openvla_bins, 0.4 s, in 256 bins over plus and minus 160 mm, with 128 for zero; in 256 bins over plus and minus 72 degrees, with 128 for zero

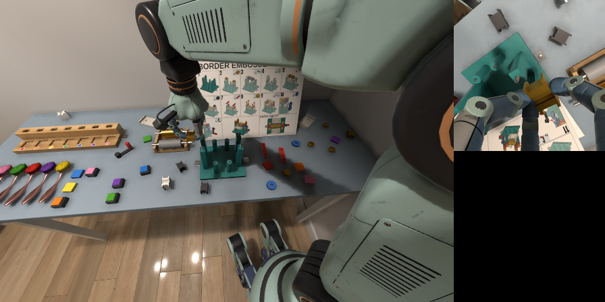R -92 -48 449, 0 60 80, -52 -69 51, 15, tips 0 -7 146, 29 16 146, -5 4 147. Base. Camera 507, 0 -60 -80

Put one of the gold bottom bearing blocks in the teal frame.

149 132 152 128 126 125 0 128 128 128 128 128 128 128 128 128 128 128 128
